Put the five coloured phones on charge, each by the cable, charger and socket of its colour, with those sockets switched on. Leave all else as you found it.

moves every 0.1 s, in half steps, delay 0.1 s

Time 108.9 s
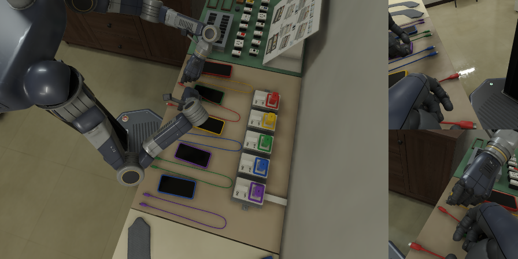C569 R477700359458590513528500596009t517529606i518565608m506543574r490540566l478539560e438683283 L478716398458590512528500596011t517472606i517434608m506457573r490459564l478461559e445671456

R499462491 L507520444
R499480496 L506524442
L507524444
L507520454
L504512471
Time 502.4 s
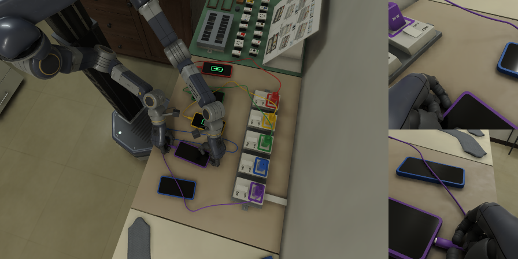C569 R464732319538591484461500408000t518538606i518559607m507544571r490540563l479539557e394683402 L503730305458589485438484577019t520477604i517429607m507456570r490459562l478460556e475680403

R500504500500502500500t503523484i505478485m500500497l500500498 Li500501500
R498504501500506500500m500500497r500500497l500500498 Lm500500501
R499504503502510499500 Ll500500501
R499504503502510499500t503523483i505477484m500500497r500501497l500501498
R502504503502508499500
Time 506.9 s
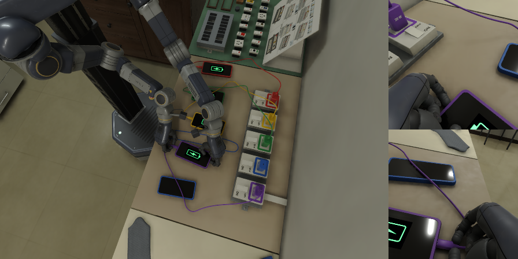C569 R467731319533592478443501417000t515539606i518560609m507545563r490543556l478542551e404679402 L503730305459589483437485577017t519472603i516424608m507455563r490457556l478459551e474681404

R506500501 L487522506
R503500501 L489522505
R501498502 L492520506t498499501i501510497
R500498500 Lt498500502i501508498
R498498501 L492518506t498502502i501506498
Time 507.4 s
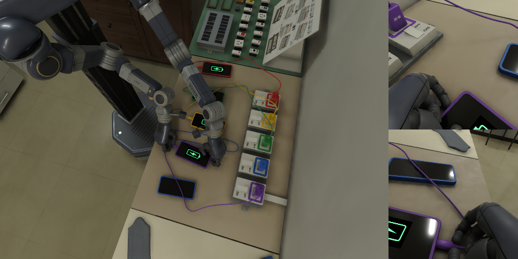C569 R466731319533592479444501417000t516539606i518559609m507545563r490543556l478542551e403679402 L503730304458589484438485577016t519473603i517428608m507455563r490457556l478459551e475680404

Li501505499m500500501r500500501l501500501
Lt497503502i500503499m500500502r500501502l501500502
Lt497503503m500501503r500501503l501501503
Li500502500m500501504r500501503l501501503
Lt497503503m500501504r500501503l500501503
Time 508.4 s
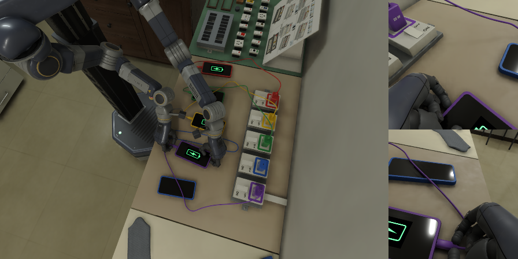C569 R466731320534592479444501417000t516538606i518559609m507545563r490543556l478542551e403679402 L503730304458589484438484577016t520474604i517428608m507457571r490460563l479461557e475679403

Rt500496500i500504500
Rt500495500i499505500
Rt501487501i499510499m500499505r500498504l500498504
Ri499507499m500499506r500499503l500499503
Rt501492501m500500506r500498507l501498506
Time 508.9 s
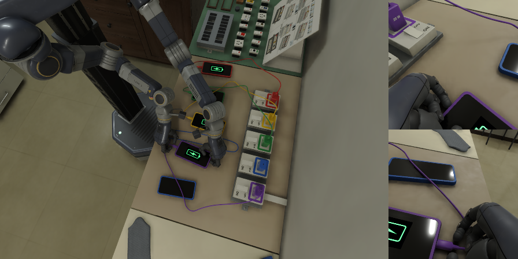C569 R466731319534592479444501417012t516529607i517567608m507544565r490542558l478541553e403679402 L503730304458589484438484577017t519474604i517428608m507456572r490459564l479460558e475679403

Rt501498500m499500506r500499504 Lm500500501
Rt500500499m499499505r500500504l500500503
Rt500500499m500499504r500500502l500500502 Lr500500501
Rr500500502l500500502
Rm500500501
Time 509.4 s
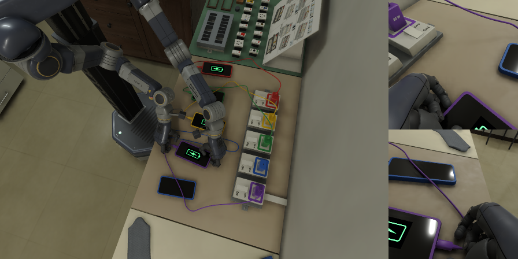C569 R466731319534592479444501417017t517525606i517570608m506543573r490541564l478540558e403679402 L503730304458589484438484577017t519474604i517428608m507456572r490459564l479460558e475679403

Rr500500502
Rr500499501
Rr500499501
hold
hold
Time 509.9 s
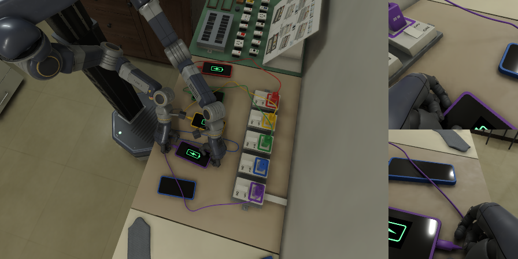C569 R466731319534592479444501417017t517525606i517570608m506543574r490540566l478539559e403679402 L503730304458589484438484577017t519474604i517428608m507456573r490459565l479460558e475679403

R497492502
R493484505t501504500i501496500
R490470507t500503499i500497499 Lt497505503i500501500l500501501
R486456507500498500500t501511497i502489496m500500498r500500498l501500499 Lt497506503i500499500m500500501r500500501
R488448508500492500500t500501500i500497499m500500501r500500501l501500500 L491516508i500498500m500500502l500500501
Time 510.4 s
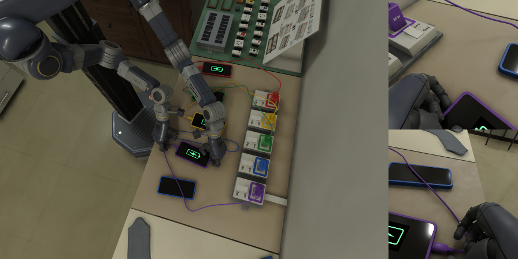C569 R465726320534592479445501417012t517528606i517567607m506543574r490540566l478539559e402678404 L503730304458589484438484577017t519474604i517429608m507456573r490459565l479461558e475679403

R493450507500482500500t501509497i502490496m500500498r500500498l500500499 L492512506503504501500t497507503i500497500r500500501l500500501
R498462508500468500500t500497502i499503502m500500501r500500501l500500501 L497504502501506502500t496507503
R501474509500454500500 L500494500500506500500t497501502i500505500
R502482510500444500500 L505476497500506500500t498498501i500505500
R502486510499440498500 L508454497499506498500
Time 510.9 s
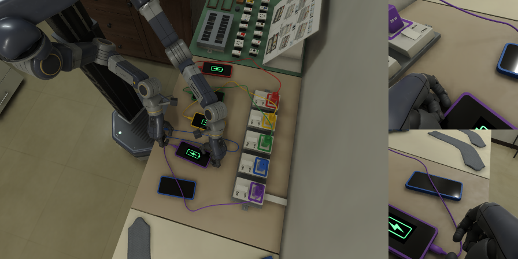C569 R464716323538592490471501404008t518530606i518564607m506543573r490540566l479539559e395678407 L503729304457589487441483579021t517478606i517429608m507456574r490459566l479461559e476678402

R502488510499440498500 L498438508499506498500t501496500i501505500
R504490512500438500500 L485436527499510498500e510510525
R506492513500438500500 L468442549497516499500e502526542
R507492514499438498500 L452448565496520498500t500498500e492538552
R507494514501438497500 L446454576496522498500t500498500
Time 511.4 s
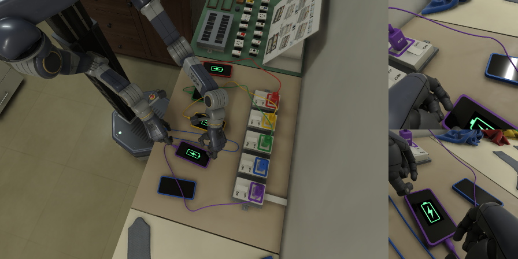C569 R466713327538592512529501404010t517529607i518565608m506543574r490540566l479539559e384687399 L500713312457590489449486585013t517473607i518435608m507456574r490459566l479461559e477680407

R507494514502438499500 L446458584496524501500t500501499i500502499
R509496516502438499500 L453468591496524501500t500495497i501508497m500500498r500500498l500500498
R510496515502440499500 L461480595497522499500t500498499i500502499m500500499r500501500l501500500
R506500515502450499500e463526370 L472490583497520499500t501493498i501505498m500500497r500500498l500500498
R501502512503462501500e452510361 L482496566497516499500t500502502i499495502m500500501r500500501l500500501
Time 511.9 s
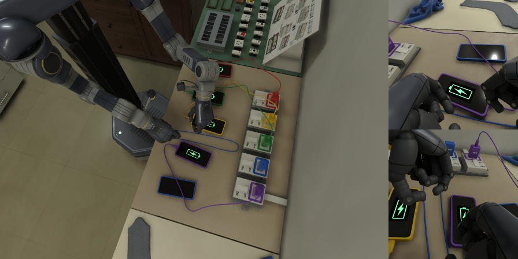C569 R468711331526591531577500436010t517529607i518565608m506543574r490540566l479539559e377699372 L488705336457590494467491594007t517469605i518439606m507456573r490460565l479461559e471691423

R502498510502466499500e464498371 L485496559498514501500
R507496510502464499500e482490386 L484496565498516501500
R507498514502452499500 L482496586497520499500
R510496518502442499500 L477496604496522501500
R510496518502440499500 L475496608496522501500
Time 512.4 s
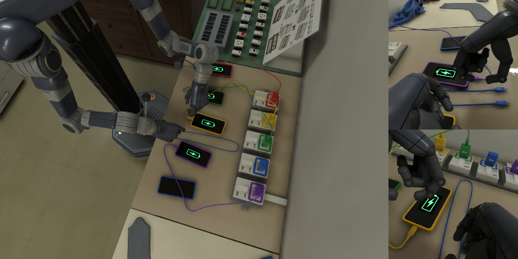C569 R470711335511591540596501472010t517529607i518565608m506543574r490540566l479539559e369698338 L483704356457590498482494598011t517471607i517435608m507456574r490460566l478461559e463696433

R511496519502440499500 L481498606496524501500
R511496519502440499500 L494504604496524501500
R510496518502442499500 L507510595496522501500
R509496516503448501500 L516514576497518502500
R509496516503454501500 L522516560498516501500e512496521
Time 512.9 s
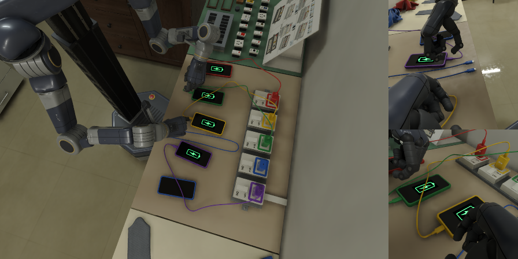C569 R472710340487591540596501529010t517529607i518565608m506543574r490540566l479539559e379688314 L481705384457590501502500600011t517471607i517435608m507456574r490460566l478461559e452700441

R507496517502454499500 L523516547500512500500e521494534
R508496519502446499500 L518514536500508500500e520494532
R509494520500440500500 L509508523498506501500e514496520
R509494520500440500500
R506494520500440500500
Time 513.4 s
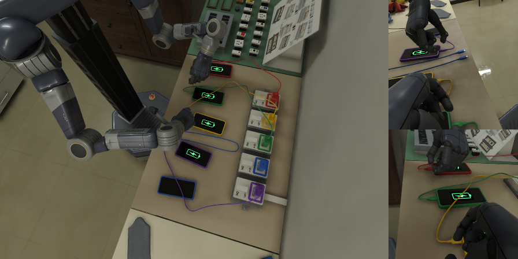C569 R474709344468590529569501573010t517529607i518565608m506543574r490540566l479539559e396677305 L486708394456590504511501599011t517471607i517435608m507456574r490460566l478461559e454699447

R506494520500440500500
R506494520501442502500
R506494520501446502500e574456522
R504496517500458500500e558464521
R502496510500472500500
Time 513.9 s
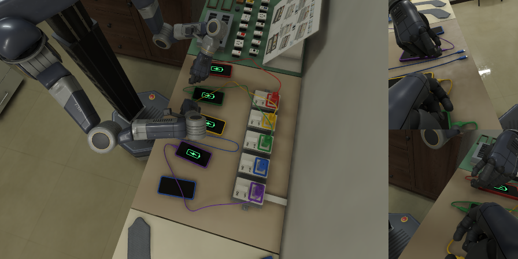C569 R476708349457590508518500598010t517529607i518565608m506543574r490540566l479539559e421664310 L486708394456590504511501599011t517471607i517435608m507456574r490460566l478461559e455699447

R499498506500484500500
hold
hold
hold
hold
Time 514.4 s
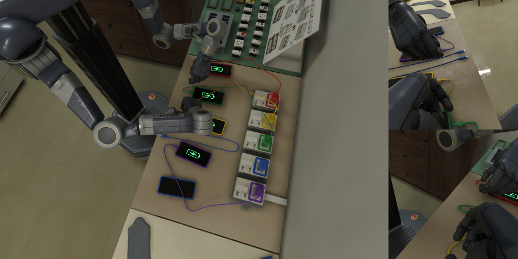C569 R476708349456590504511500599010t517529607i518565608m506543574r490540566l479539559e424662311 L486708393456590504511501599011t517471607i517435608m507456574r490460566l478461559e455699447

R496500501
hold
hold
hold
B502496498
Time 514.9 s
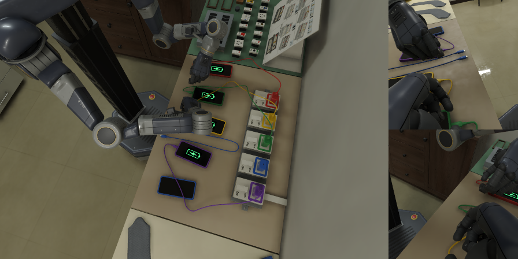C569 R476708349456590505511500599010t517529607i518565608m506543574r490540566l479539559e423662311 L486708393456590504511501599011t517471607i517435608m507456574r490460566l478461559e455699447

B506485491
B512470482
R495500489502500499500 B516460476
B516458475
B514465478
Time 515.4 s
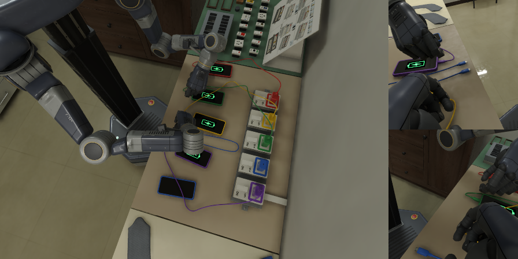C569 R469708330456590507517500599010t517529607i518565608m506543574r490540566l479539559e415662298 L481708373457590507517501599011t517471607i517435608m507456574r490460566l478461559e453699432

R498496511 B509478486
hold
hold
hold
hold
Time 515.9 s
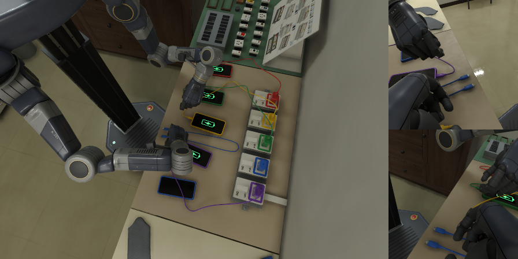C569 R464707320457590508520500598010t517529607i518565608m506543574r490540566l479539559e408663286 L478708363457590508520501598011t517471607i517435608m507456574r490460566l478461559e451699419

hold
hold
hold
hold
hold
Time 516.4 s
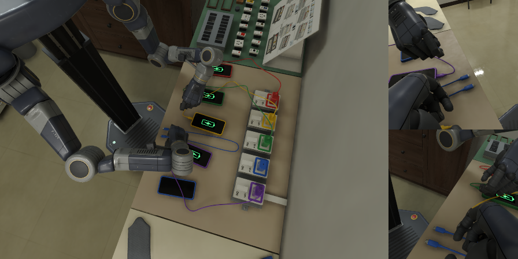C569 R463708319457590509520500598010t517529607i518565608m506543574r490540566l479539559e408662286 L478708362457590508520501598011t517471607i517435608m507456574r490460566l478461559e451699419

hold
R498506501 L495510496
R501516504 L490524492
R504532509 L486540487
R509544513 L485550486502500499500
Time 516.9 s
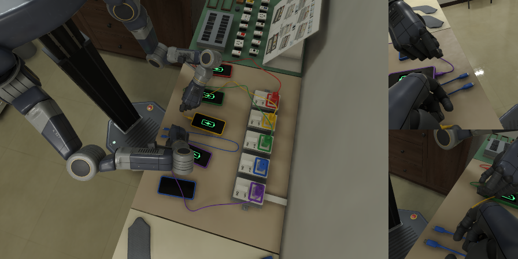C569 R464710320457590509520500598010t517529607i518565608m506543574r490540566l479539559e408663287 L477712361457590508520501598011t517471607i517435608m507456574r490460566l478461559e449699419

R510550515 L486544487
R509548513 L489530491
R507536510 L492514496
R503522508
hold
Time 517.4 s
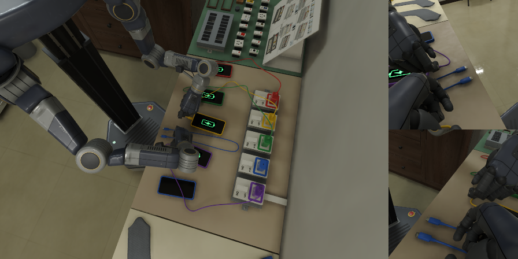C569 R467722323456590509520500598010t517529607i518565608m506543574r490540566l479539559e412665293 L474721359457590509520500598011t517471607i517435608m507456574r490460566l478461559e444700418

hold
hold
hold
hold
hold
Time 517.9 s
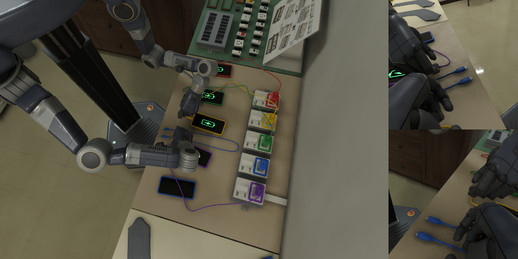C569 R467723324457590509520500598010t517529607i518565608m506543574r490540566l479539559e412666293 L474721359457590509520500598011t517471607i517435608m507456574r490460566l478461559e444700418

R498498501
hold
hold
R492500503
R484504509502498499500
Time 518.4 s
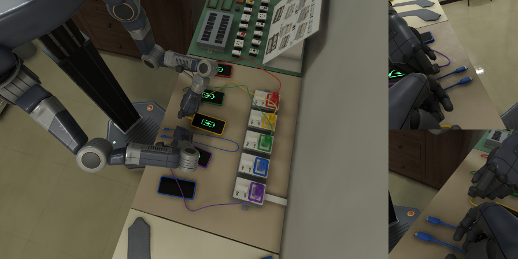C569 R467723324457590509520500598010t517529607i518565608m506543574r490540566l479539559e412666293 L474721359457590509520500598011t517471607i517435608m507456574r490460566l478461559e444700418

R471510515502496499500
R462514519499496498500
R457516522499496498500e465522488
R460516523
R473516517502498499500
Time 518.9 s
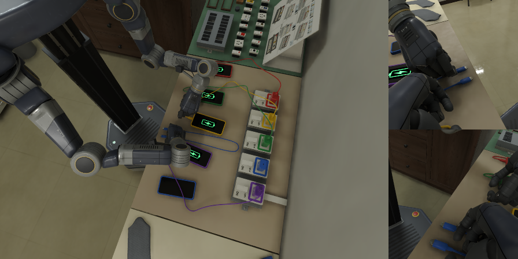C569 R457727329458590507517500599010t517529607i518565608m506543574r490540566l479539559e403672291 L474721359457590509520500598011t517471607i517435608m507456574r490460566l478461559e444700418

R482518510
R491518504
R496516501
R498512501
R497512499
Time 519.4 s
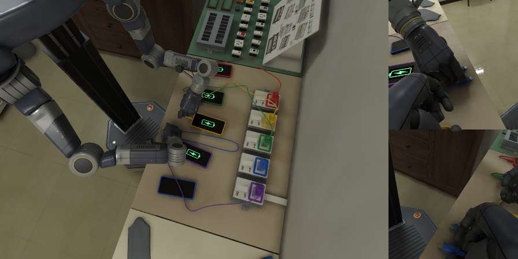C569 R455731330458590508516499599009t517529607i518564607m506543574r490540566l479539559e401674291 L474720359457590509520500598011t517471607i517435608m507456574r490460566l478461559e444700418

R497512499t500505500i500497501 L500500500
hold
hold
Rt500502500i500496501
hold
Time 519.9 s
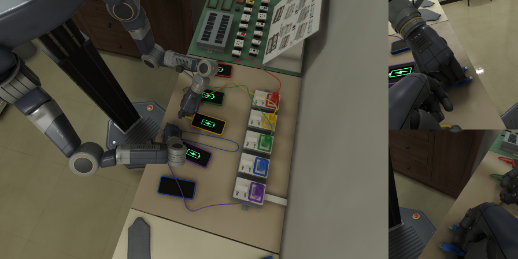C569 R456731331458591509516497599004t518534607i518563607m506543574r490540566l479539559e402674292 L474721359457590509520500598011t517471607i517435608m507456574r490460566l478461559e444700418

Rt500499500i500496501
Rt500496500i500496501
Ri500495500
hold
Ri500495500
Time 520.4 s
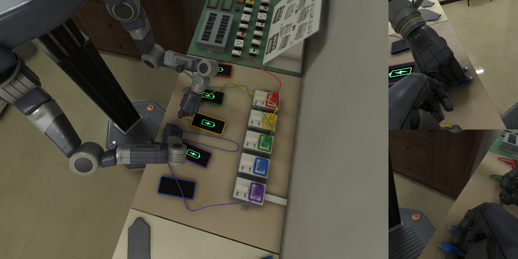C569 R456730331459591509516497599006t517531607i518561608m506543574r490540566l479539559e402674292 L474721359457590509520500598011t517471607i517435608m507456574r490460566l478461559e444700418

Ri500495500
Ri500497501
Rt500504499i501496498
Rt501514494i502489492m500500498r500500498l500500498
Rt502522488i504482486m500500497r500500497
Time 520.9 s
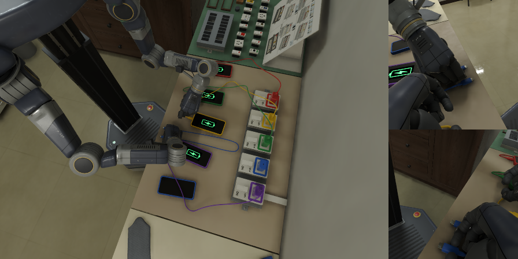C569 R455732330458590508516499599002t518532606i519555608m506543574r490540566l479539559e402674292 L474721359457590509520500598011t517471607i517435608m507456574r490460566l478461559e444700418

Rt502523486i503479483m500500497l501500497
Rt502524486i500478483m500500497r500500497
Rt503523486i503477482m500500497r500500497l501501498
Rt504523485m500500497l500500498
Rm500500497r500500497l500500498
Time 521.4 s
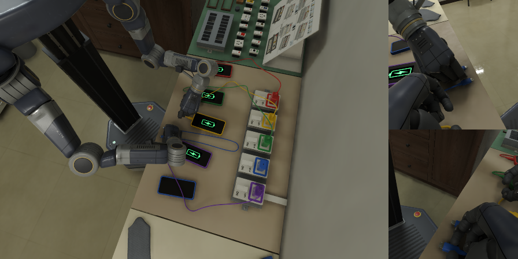C569 R455731330458590508516499599001t517534606i519556609m506543568r490540561l479540555e401674292 L474721359457590509520500598011t517471607i517435608m507456574r490460566l478461559e444700418

hold
Rm500500497r500501497l500501498
R498504501
R498502501
R493498500i505476481m500501498r499501498l500501498
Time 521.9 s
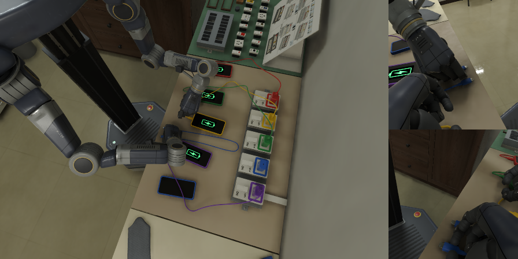C569 R455731330458590508516499599001t517534606i519557609m506543565r490541558l479541553e401674292 L474721359457590509520500598011t517471607i517435608m507456574r490460566l478461559e444700418

R483496500498498501500
R468496500498496501500t504522486i505478483
R456498496500494500500t503518489i504481486m500501498r500501499l500501499
R453500496500494500500t502513492i503485490r500501498l500501498
R459502497500496500500t501511494i503487492r500501499l500501499
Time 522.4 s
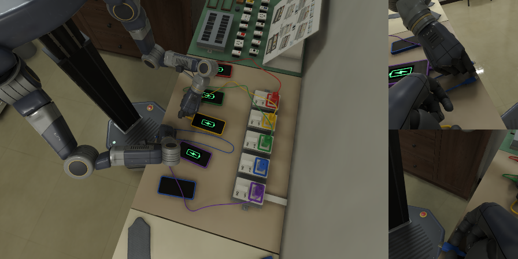C569 R447731329457590505512500599001t519534607i519556609m506545562r490542556l478542551e394678290 L474720359457590509520500598011t517471607i517435608m507456574r490460566l478461559e444700418

R469504497501496502500r500502499
R483506500m500500501r500501500
R494504499t500506497i501493496
Rt500501500i500499500m500500499r500499500
Rt500498500i500502500m500500499
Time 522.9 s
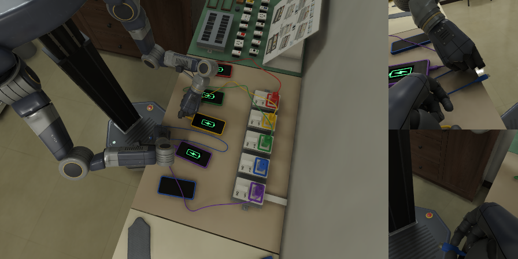C569 R443732329457590505510499599002t518534607i518556609m506545562r490543555l478543550e391679290 L474721359457590509520500598011t517471607i517435608m507456574r490460566l478461559e444700418

Rt500497500i499503500
R498500501t500496500i499504499
Rt500496500i499506499m500499503r500499502l500499502
Rt500499500m500498507r500499504
Rt500501500i500502500m500499509r500498507l500498504
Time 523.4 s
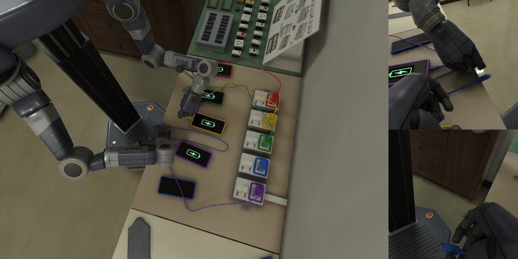C569 R443732329456590505511500599009t518529607i518562608m506544563r490542556l478542551e391679290 L474721359457590509520500598011t517471607i517435608m507456574r490460566l478461559e444700418

Rt499502500m500500509r500499506l501499504
Ri500499500l501499503
R498500501499500498500m500500503r500500502l501498504
R498500501499500496500m500500502r500500502l501499504
R500500500500500493500r500500502l501499503e493498493
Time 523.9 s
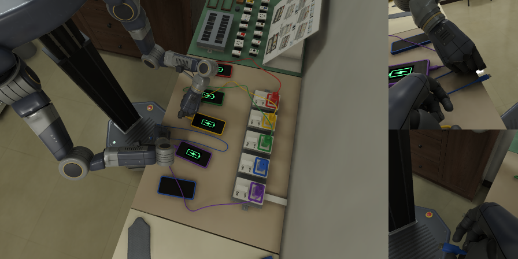C569 R443732329457590505511500599008t518530607i518563608m506543573r490540563l479539557e390679290 L474721359457590509520500598011t517471607i517435608m507456574r490460566l478461559e444700418

R500500500500500493500r500500502l500500502
R500500500499500496500r500500502
Rt499500499
hold
Rt499504500i501495500
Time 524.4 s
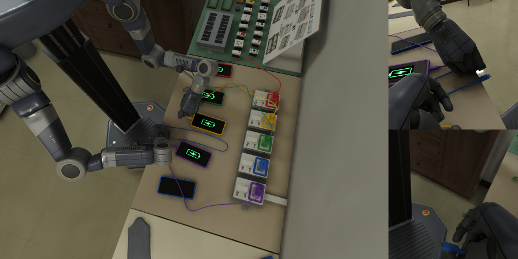C569 R443732329461592504511500599007t518531606i518563608m506543574r490540566l478539559e389679289 L474721359457590509520500598011t517471607i517435608m507456574r490460566l478461559e444700418

Ri501494499
hold
Rt499503500i500494500
Rt500502498i501496498
Rt501512493i503488492m500500497r500500497l501500498
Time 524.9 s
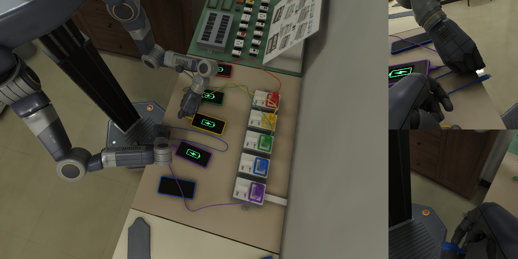C569 R443732329461592504511500599001t518534607i518558609m506543574r490540566l478539559e389679289 L474721359457590509520500598011t517471607i517435608m507456574r490460566l478461559e444700418

Rt502520487i504482485
Rt502515491i501486490m500500497r500500497l501501497
Rt501513493i497488493m500500497r500500497l501500497
Rt502511495i500489494m500500497r500500497
Rm500500497r500500497l500500498
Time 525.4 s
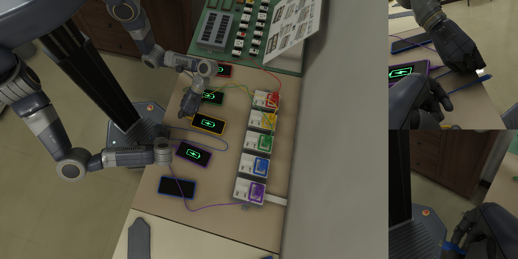C569 R443732329461592504511500599001t518535606i519557608m506544569r490540561l479539555e389679289 L474721359457590509520500598011t517471607i517435608m507456574r490460566l478461559e444700418

Rm500500497r500500497l500500498
Rm500500497l500500498
R498496501m500500497r500501497l500501498
R498490501
R497480499m500501498l500501498
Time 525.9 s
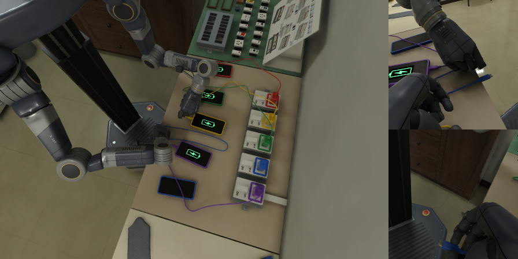C569 R443732329461592504510500599001t518535606i519557608m506544565r491541558l479540553e389679289 L474721359457590509520500598011t517471607i517435608m507456574r490460566l478461559e444700418

R497470499
R498462501m500501498r499501499l500501499
R498460501
R498468501
R497478499r500502499
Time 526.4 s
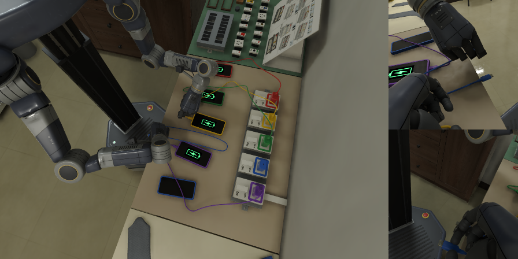C569 R443723329461592504511500599001t518535606i519557608m506545563r490542556l478541551e389678287 L474721359457590509520500598011t517471607i517435608m507456574r490460566l478461559e444700418

hold
R498496501
hold
hold
hold
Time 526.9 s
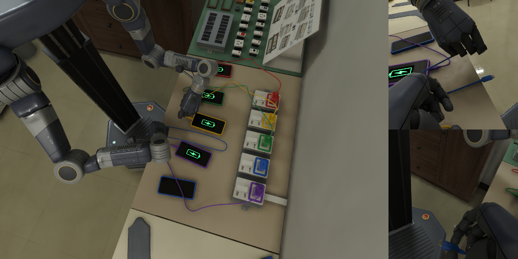C569 R443721329461592504511500599001t518535606i519557608m506545562r490543556l478542551e389677287 L474721359457590509520500598011t517471607i517435608m507456574r490460566l478461559e444700418

R500500493 L492502496
R500500486 L483504490499498498500
R501498473 L469506480499498496500
R501498463 L457508474500500493500
R503500454 L450512467499500491500
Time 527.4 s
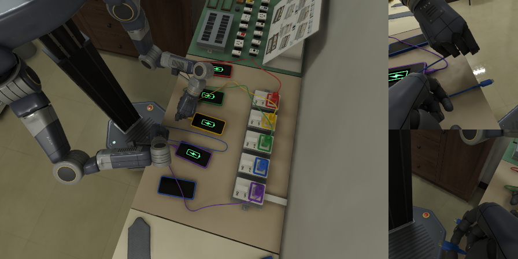C569 R443721323461592505511500599001t518535606i519557608m506545562r490543556l478542551e389676285 L468722355460591508519500598011t517471607i517435608m507456574r490460566l478461559e439701418

R503500452499500498500e504482485 L448514463497498492500
R503498454e504480485 L450512467498498494500
R501500460 L455510470498500494500
R502500472 L466508480498500494500
R501498484 L479504488
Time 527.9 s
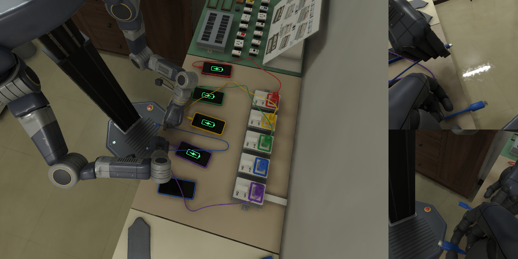C569 R444721312461592504511500599001t518535606i519557608m506545562r490543556l478542551e389673282 L457725346465593507519500598011t517471607i517435608m507456574r490460566l478461559e430700418

R500498493 L491502494
L497500499
hold
hold
L494502502
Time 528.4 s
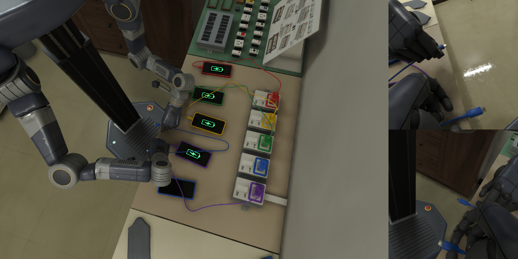C569 R445721310461592504511500599001t518535606i519557608m506545562r490543556l478542551e389672282 L455726345466594507519500598011t517471607i517435608m507456574r490460566l478461559e428700418

L487504502501502502500
L478510500501506504500
L471514501501508504500
L473516499501506504500
L478518500499504503500
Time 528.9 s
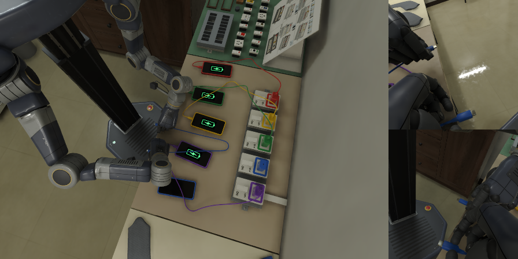C569 R445721310461592504511500599001t518535606i519557608m506545562r490543556l478542551e389672282 L450729345463593509523500597011t517471607i517435608m507456574r490460566l478461559e426700418

L487516502
L496514501500502500500
L498510501
L498506501
hold
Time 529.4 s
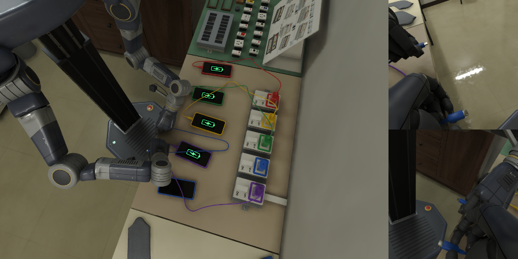C569 R445721310461592504511500599001t518535606i519557608m506545562r490543556l478542551e389672282 L448733345463592509525500597011t517471607i517435608m507456574r490460566l478461559e424700418

hold
Lt500496500i500504500
Lt500495500i500505500
Li501505500
Li501505500
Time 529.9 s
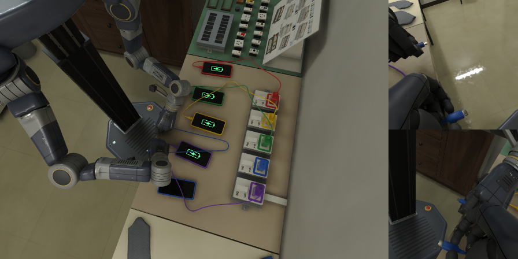C569 R445721310461592504511500599001t518535606i519557608m506545562r490543556l478542551e389672282 L448733345463592509525500597005t518468607i518439608m507456574r490460566l478461559e424700418

Lt500498500i501505500
Li501505500
Rt503511494 Lt500502499i500501499
Lt500492495i501508495m500500499r500500499l500500499
Lt502483490i503515489m500500497r500500497l501500497
